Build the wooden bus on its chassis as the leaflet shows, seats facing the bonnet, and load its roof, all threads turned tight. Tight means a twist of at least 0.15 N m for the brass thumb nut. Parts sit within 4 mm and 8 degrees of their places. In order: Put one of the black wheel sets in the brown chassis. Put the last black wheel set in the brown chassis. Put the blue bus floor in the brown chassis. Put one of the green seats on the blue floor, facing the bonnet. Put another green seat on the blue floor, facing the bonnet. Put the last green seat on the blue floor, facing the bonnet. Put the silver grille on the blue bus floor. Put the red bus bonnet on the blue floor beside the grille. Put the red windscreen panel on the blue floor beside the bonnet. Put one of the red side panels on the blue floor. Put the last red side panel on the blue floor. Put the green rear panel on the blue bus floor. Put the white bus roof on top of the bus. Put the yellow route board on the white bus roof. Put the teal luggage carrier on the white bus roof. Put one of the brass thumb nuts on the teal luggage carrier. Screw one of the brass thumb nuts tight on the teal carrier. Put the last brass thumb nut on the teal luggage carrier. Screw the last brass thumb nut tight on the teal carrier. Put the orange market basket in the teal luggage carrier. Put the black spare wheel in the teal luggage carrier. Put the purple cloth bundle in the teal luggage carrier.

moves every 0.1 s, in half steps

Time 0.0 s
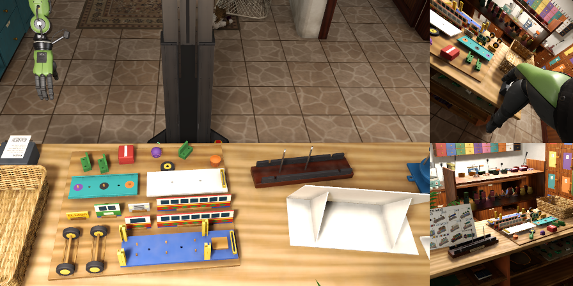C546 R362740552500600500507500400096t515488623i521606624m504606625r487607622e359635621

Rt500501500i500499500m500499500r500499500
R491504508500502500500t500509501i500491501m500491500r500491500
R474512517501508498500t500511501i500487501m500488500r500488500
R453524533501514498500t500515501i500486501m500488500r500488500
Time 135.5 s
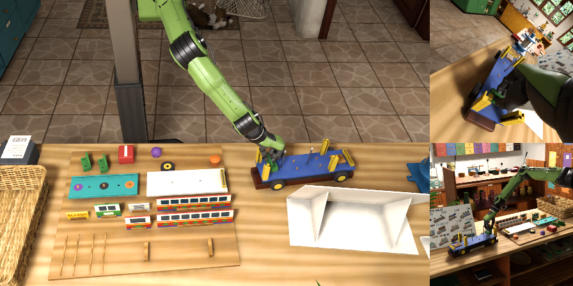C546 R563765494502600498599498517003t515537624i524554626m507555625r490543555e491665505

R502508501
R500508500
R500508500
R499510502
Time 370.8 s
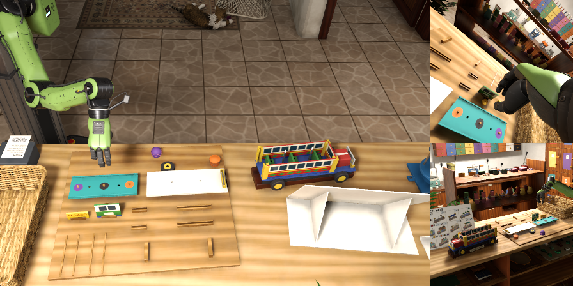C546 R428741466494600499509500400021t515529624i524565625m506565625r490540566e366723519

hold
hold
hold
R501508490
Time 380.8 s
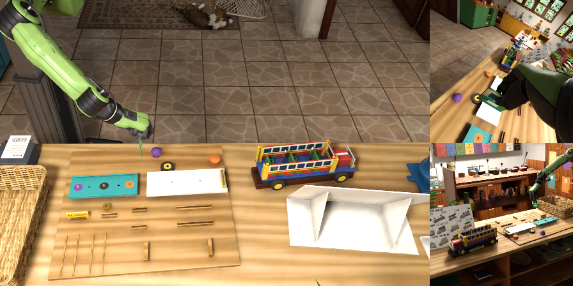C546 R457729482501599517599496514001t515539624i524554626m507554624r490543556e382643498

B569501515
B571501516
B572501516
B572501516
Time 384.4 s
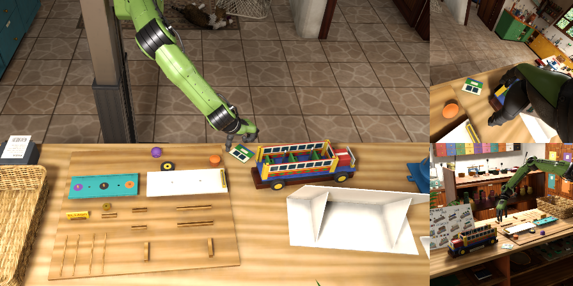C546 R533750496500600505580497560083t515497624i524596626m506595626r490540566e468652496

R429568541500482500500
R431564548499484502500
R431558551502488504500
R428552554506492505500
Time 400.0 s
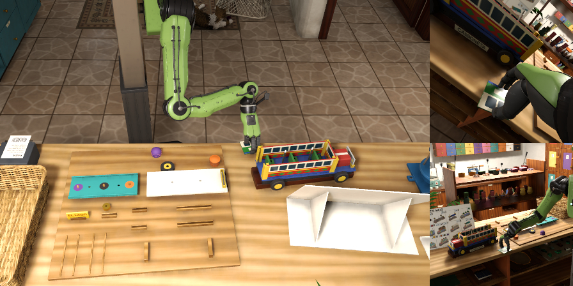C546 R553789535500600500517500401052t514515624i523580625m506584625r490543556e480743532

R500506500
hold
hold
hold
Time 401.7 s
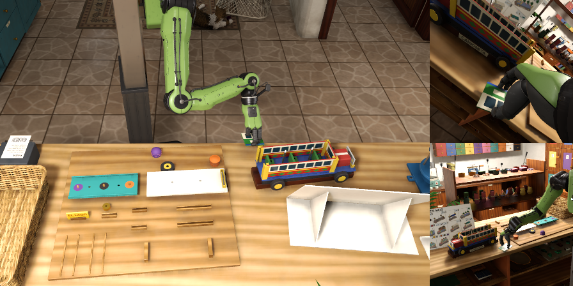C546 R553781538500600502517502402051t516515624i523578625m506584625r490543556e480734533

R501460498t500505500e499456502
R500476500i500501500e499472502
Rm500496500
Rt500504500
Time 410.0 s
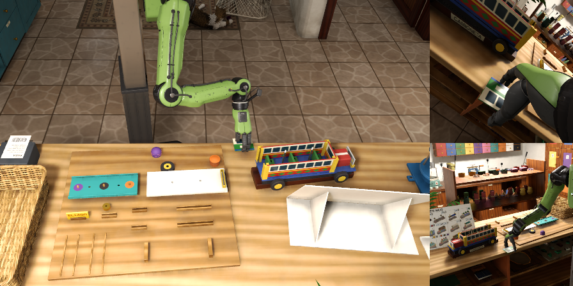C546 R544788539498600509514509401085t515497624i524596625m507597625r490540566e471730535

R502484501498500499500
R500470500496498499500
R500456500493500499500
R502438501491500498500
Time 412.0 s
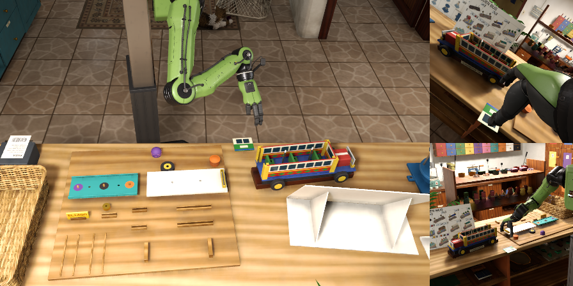C546 R553756542512599495522493403085t515497624i524596625m507597625r490540566e482718523

B537500499
B543500499
B548500499
B552500499
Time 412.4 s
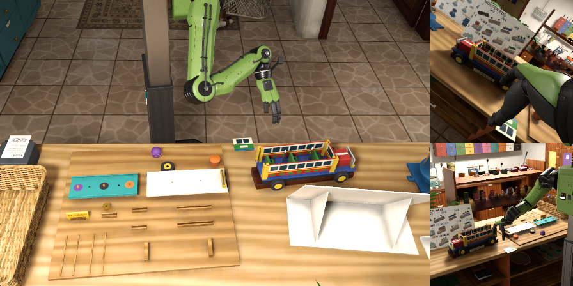C546 R571756546512599495522492403085t515497624i524596625m507597625r490540566e499718527

B556500499
B561500500
B564500500
B567500499
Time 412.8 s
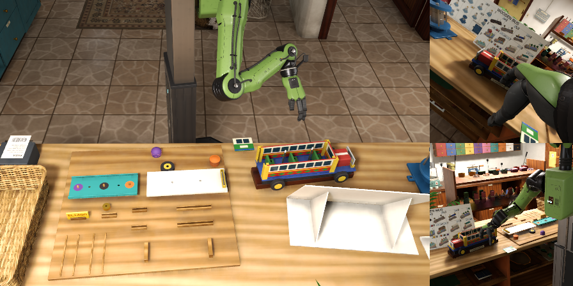C546 R597756551512599495522492403085t515497624i524596625m507597625r490540566e524718532

B569500499
B572500499
B574500499
B575500499
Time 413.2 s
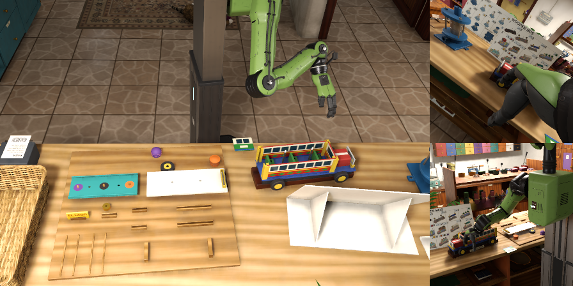C546 R623756556512599495521492403085t515497624i524596625m507597625r490540566e553718538

B575500500
B576500500
B576500499
B575500499
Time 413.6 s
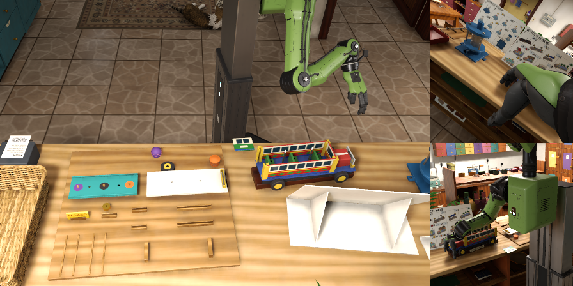C546 R654756563512599495521492403085t515497624i524596625m507597625r490540566e585718545

B573500499
B571500499
B569500499
B567500500
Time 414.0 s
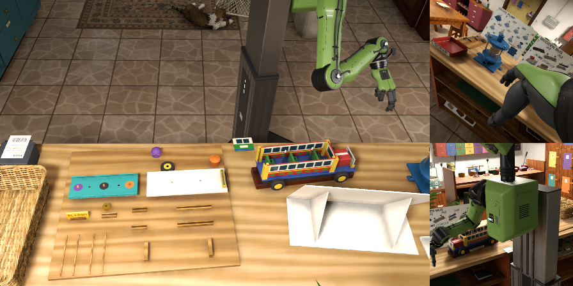C546 R684756569512599495521493403085t515497624i524596625m507597625r490540566e614718551

B564500500
B560500500
B556500499
B552500499
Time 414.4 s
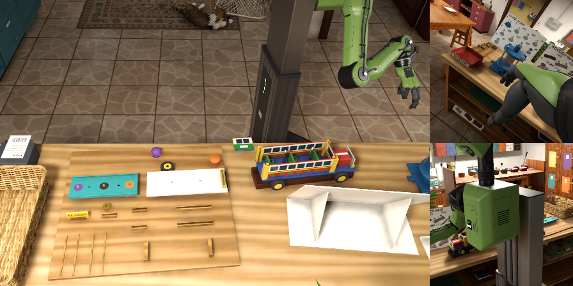C546 R712756575512599495521493402085t515497624i524596625m507597625r490540566e640718557

B548500499
B543500500
B537500500
B531500500
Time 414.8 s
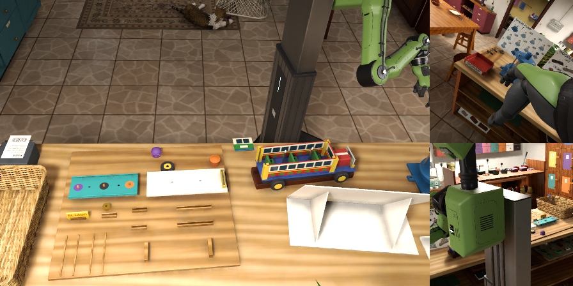C546 R729756578511599495521493402085t515497624i524596625m507597625r490540566e658718560

B526500500
B521500500
B514500500
B508500500
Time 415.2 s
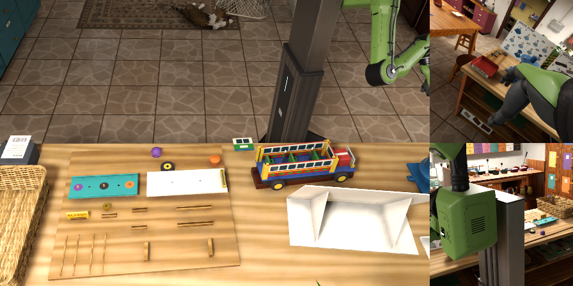C546 R737756580511599495521493402085t515497624i524596625m507597625r490540566e666718562

B503500499
B501500495
B501500489
B503500481
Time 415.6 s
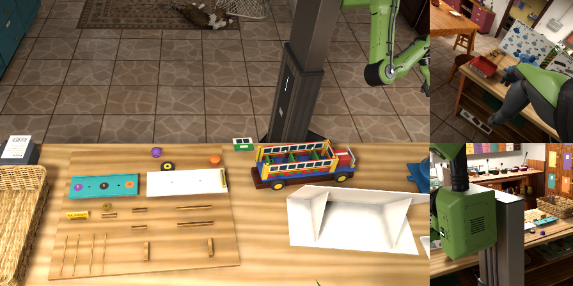C546 R735756578512599495519492402085t515497624i524596625m507597625r490540566e666718562

B504500473
R500500500 B505500466
R498500499 B507500460
B508500453
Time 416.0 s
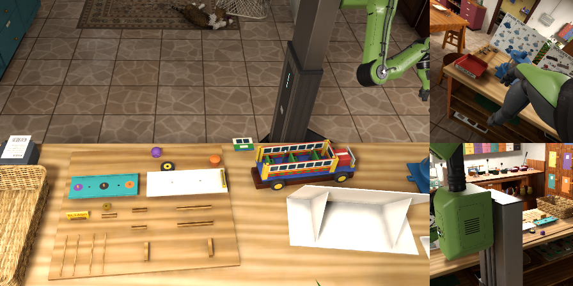C546 R730756571511599494510492401085t515497624i524596625m507597625r490540566e658717561

R500500500 B508500447
R500500500 B509499441
B510499436
B511499432
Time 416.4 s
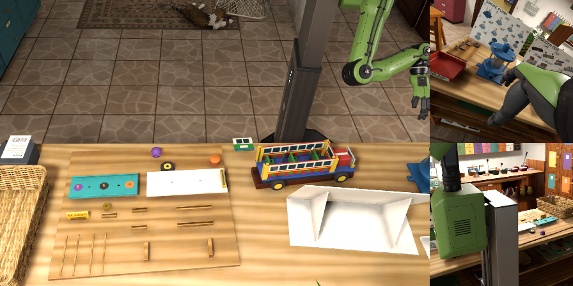C546 R716756558510599492493492401085t515497624i524596625m507597625r490540566e645717561

B512499429
B512499424
R500500500 B512499420
B513499418
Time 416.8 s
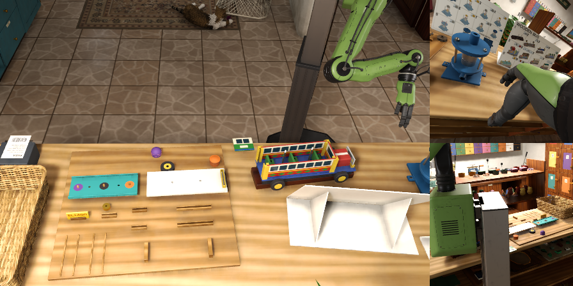C546 R697756546508599490471492405085t515497624i524596625m507597625r490540566e627717564

B514499416
B514499414
R500500500 B514499414
B514499413
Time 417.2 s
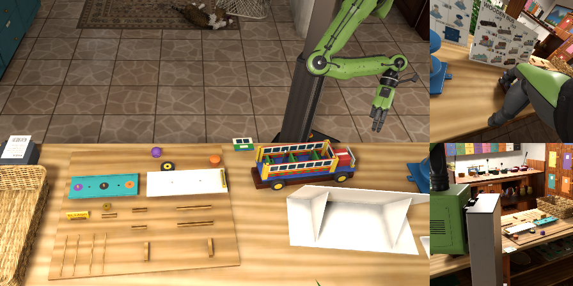C546 R672756538505599488448492415085t515497624i524596625m507597625r490540566e609717572

B513499413
B513499414
B513499416
B513499419
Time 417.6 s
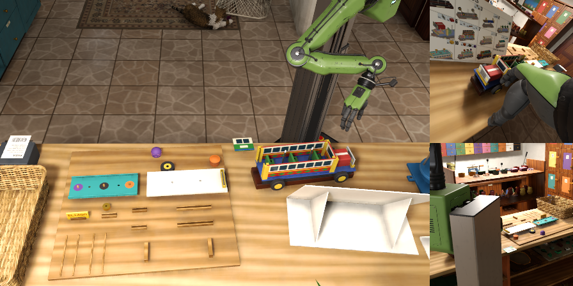C546 R645756536502599487429492430085t515497624i524596625m507597625r490540566e593717585

B513499421
B512499425
B511499429
B510499434
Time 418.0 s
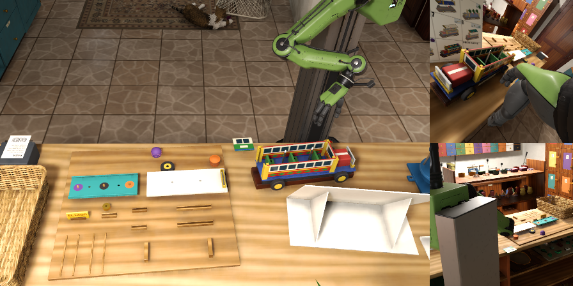C546 R622756540499599487415492448085t515497624i524596625m507597625r490540566e582717600

B510499438
B509499444
B508499450
B507499456
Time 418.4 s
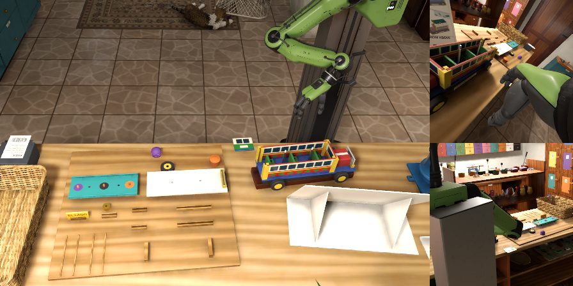C546 R603756547497599488407492465085t515497624i524596625m507597625r490540566e576717612

R500498500 B506499462
B505499469
R501498498 B504499476
B503500483
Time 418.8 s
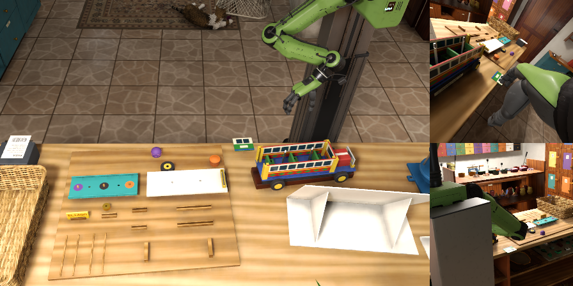C546 R596756551496599488404492472085t515497624i524596625m507597625r490540566e574717619

R501500498 B501500491
hold
hold
hold
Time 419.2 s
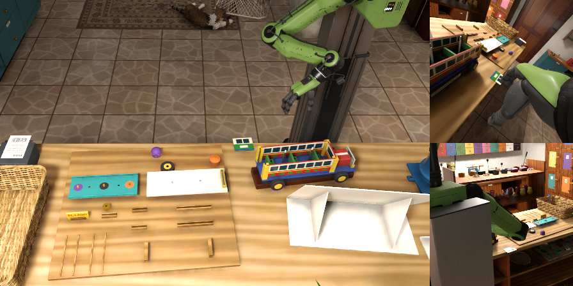C546 R595756552496599488404492474085t515497624i524596625m507597625r490540566e573718620

hold
R499504502507490504500t500502500i500497500m500498500
R495510503515478508500t500511500i500488500m500489500
R490518505522466511500t500512500i500487500m500488500
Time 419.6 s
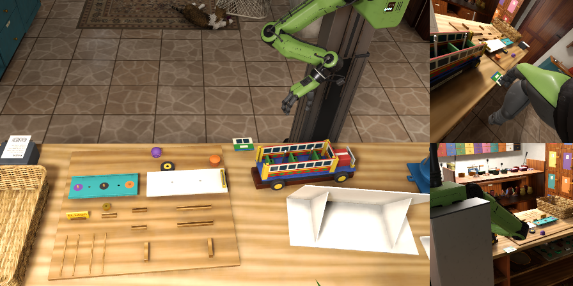C546 R594758552493600494407491463072t515503625i524589625m507590626r490540566e573717621

R488522508529456515500t500511500i500488500m500488500
R485522511534452516500t500511500i500488500m500488500
R485522514534450516500t500510500i500488500m500488500
R484522515534450516500t500510500i500488500m500488500
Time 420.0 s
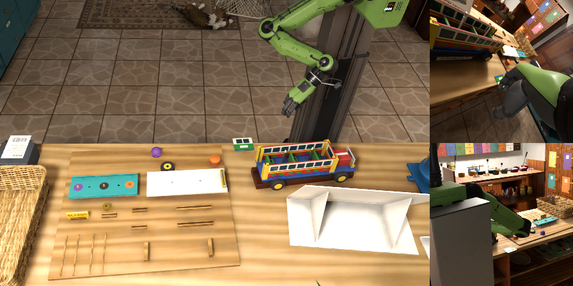C546 R590762555479597513427494431043t515516625i524574625m507575626r490540566e570713622

R483522517534450516500t500509500i500495500m500489500
R481520515534450516500t500510500i500495500m500494500
R481520515532450518500t500500499i500498500m500498500
R481520515531450516500t500505499i500494500m499496499r500500498
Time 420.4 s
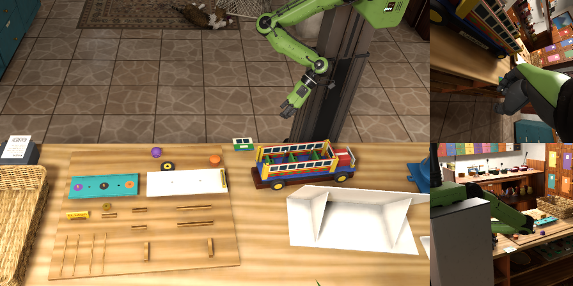C546 R586766559462589524453504412028t515525625i524568625m507568626r490540566e567709624

R481520518531450516500t500501500i500499500m500499500r500499500
R481520518532450515500t500506499i500499499m500497499r500500499
R480520517531450516500t500501500i500501500m500501500r500500501
R478520516531450516500t500501500
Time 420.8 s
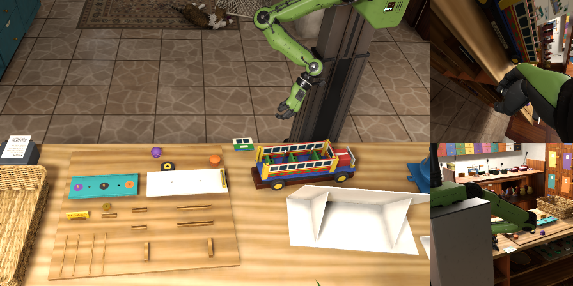C546 R580770562442578526486522403023t515528624i524566625m506565625r490540565e564704626

R480520517531450516500
R481520515529448515500
R480520514529448515500
R480522514529448515500
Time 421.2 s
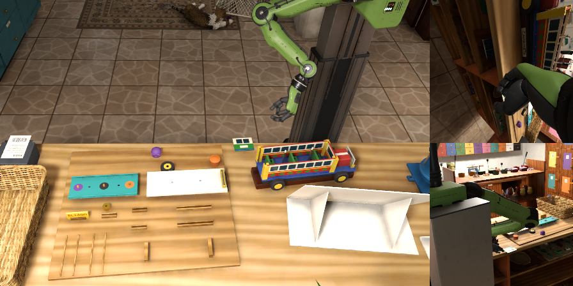C546 R574774565424563515522546414024t515527624i524566625m506566625r490540566e561699627

R480522514529446515500
R481522513528446514500
R481522510526446512500
R481524510525446514500
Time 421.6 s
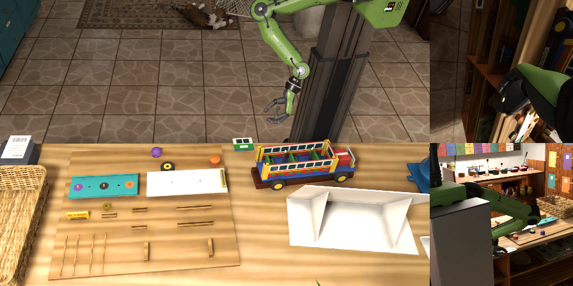C546 R570778566416554497543563435024t515527624i524566625m506566625r490540566e559695628

R481524510525444514500
R479524508523444513500
R479524508522444511500
R481526507519444512500
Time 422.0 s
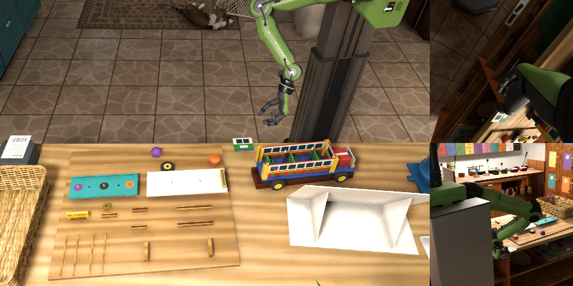C546 R566783567419548467557577472024t515527624i524566625m506566625r490540566e558691629

R480526504518442510500
R479526503516440512500
R477526501514440512500
R477528499512440511500
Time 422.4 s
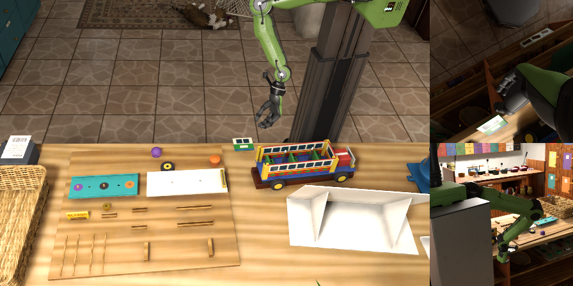C546 R562789566435547440555583507024t515527624i524566625m506566625r490540566e557689629

R473526498508440509500
R471526496505440510500
R468524494501440511500
R464522490496440510500
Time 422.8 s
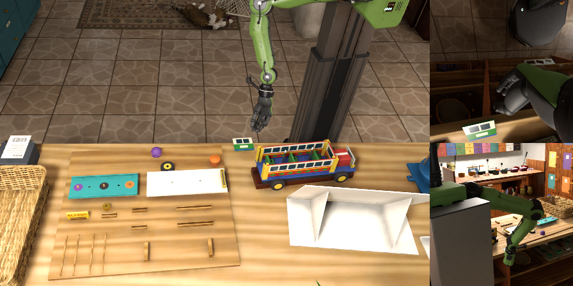C546 R556794564463545419540587530024t515527624i524566625m506566625r490540566e557689630

R461516487491440511500
R457512486485442511500
R454508486479446511500
R452502488474452512500
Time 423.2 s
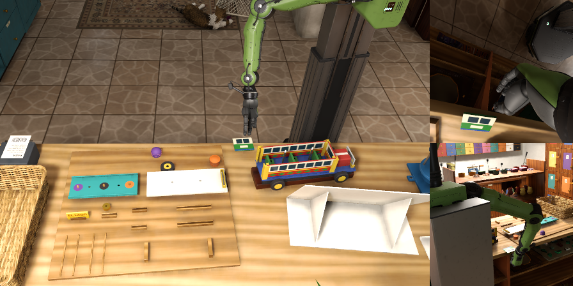C546 R548796560497533405519593531024t515527624i524566625m506566625r490540566e559693632

R457498489468458512500
R463496491464466511500
R471494496462472510500
R483494501468480506500
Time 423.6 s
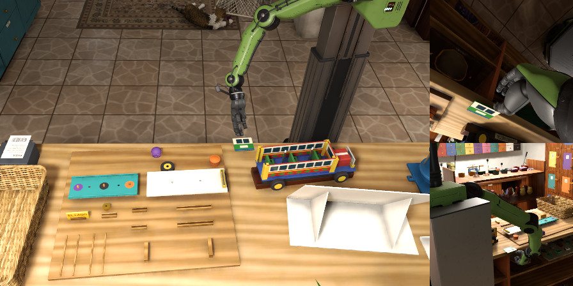C546 R541794559519508402507599510024t515527624i524566625m506566625r490540566e565704632

R495496503475488504500
R499498502
R500500500496498502500
hold
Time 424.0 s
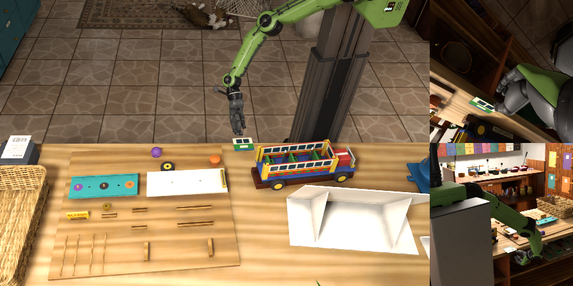C546 R541793559523500403505600502024t515527624i524566625m506566625r490540566e568710631

hold
R499498489499498504500
R500496479498498509500
R501496472496500507500
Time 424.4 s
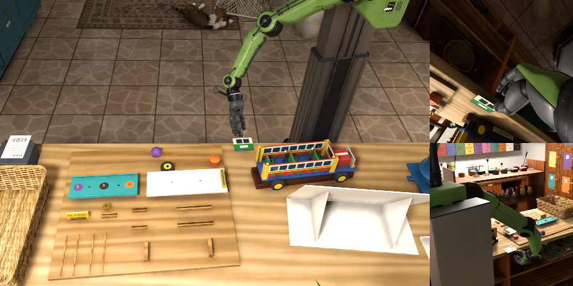C546 R541793556524500403502600501024t515527624i524566625m506566625r490540566e568710630

R504500469499504504500
R505500467500506500500
R506500468500506500500
R505500473500506500500
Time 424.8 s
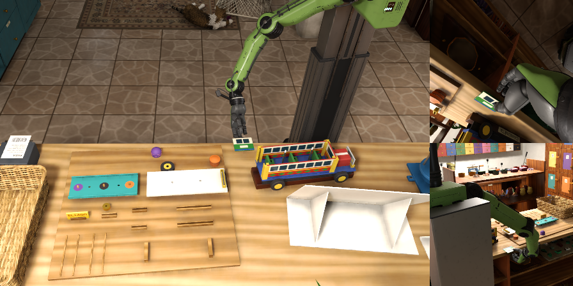C546 R542793550520500402501600500024t515527624i524566625m506566625r490540566e568711628

R504500474500506500500
R503498479
R502500483502504501500
R503500487
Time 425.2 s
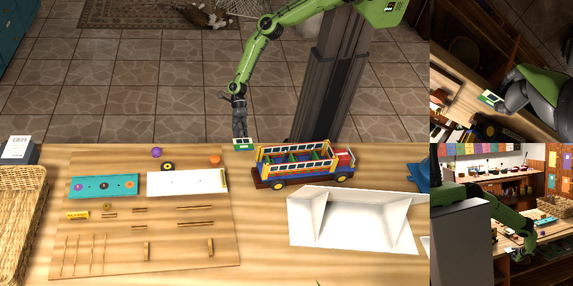C546 R543793545516500401500600500024t515527624i524566625m506566625r490540566e568711627

R504500490500502500500
hold
R500500497
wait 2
R500500500500500500500
hold
Rt500503500i500496500m500496500
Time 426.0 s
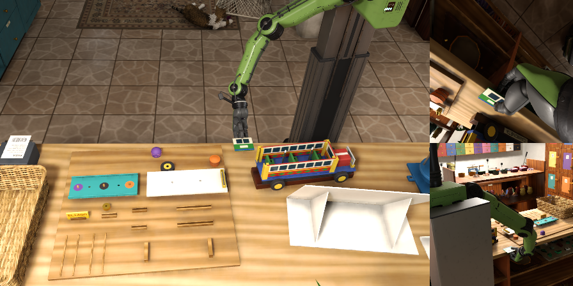C546 R543793544516500401500600500024t515527624i524566625m506566625r490540566e569711626

Rt500504500i500495500m500495500
Ri500495500
Rt500503500i500495500m500495500
Rt500503500i500495500m500495500
